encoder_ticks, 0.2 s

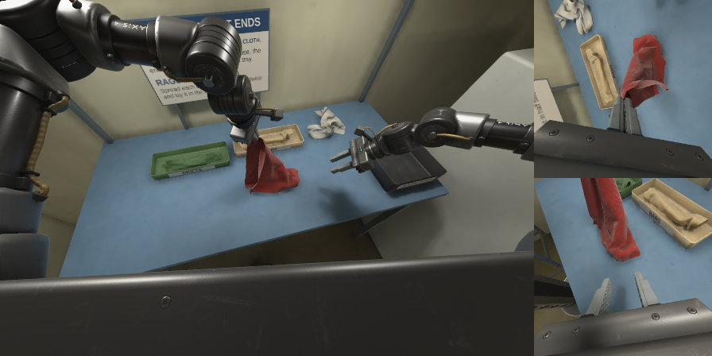R joints 89 61 -112 107 -32 16 58, 498 -269 148, 14 66 -74, 98 -19 1, 40. L joints 107 10 -101 109 -70 -11 77, 534 13 271, 39 -18 -90, -84 35 -43, 2. Torso joints 838. Base. Head -3 57. Camera 119 -4 671, 54 -3 -84, -5 -100 0
3056,2747,772,3268,1680,2227,2708,40,3263,2156,902,3288,1246,1920,2921,2,838,0,0,2048,2015,2701

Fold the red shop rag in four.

3055,2748,772,3268,1680,2228,2707,40,3263,2156,902,3289,1246,1920,2922,0,838,0,0,2048,2014,2701
